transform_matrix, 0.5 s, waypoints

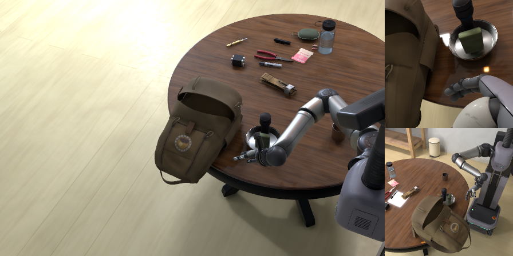R 511 -119 930, 88 25 -41, -8 -76 -65, 65, tips 13 0 104, 20 78 106, 5 78 106, -8 34 56. Camera 96 790 2268, 37 -55 -75, -89 -45 -11
matrix: 0.472 -0.084 0.878 0.511 -0.601 -0.759 0.251 -0.119 0.645 -0.646 -0.408 0.930; gripper: 0.065; thumb: 0.013 0.000 0.104; index: 0.020 0.078 0.106; middle: 0.005 0.078 0.106; ring: -0.008 0.034 0.056

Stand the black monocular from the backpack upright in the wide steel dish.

matrix: -0.037 0.050 0.998 0.551 -0.883 -0.470 -0.009 -0.076 0.469 -0.881 0.062 0.836; thumb: 0.013 0.000 0.105; index: 0.021 0.078 0.106; middle: 0.005 0.079 0.106
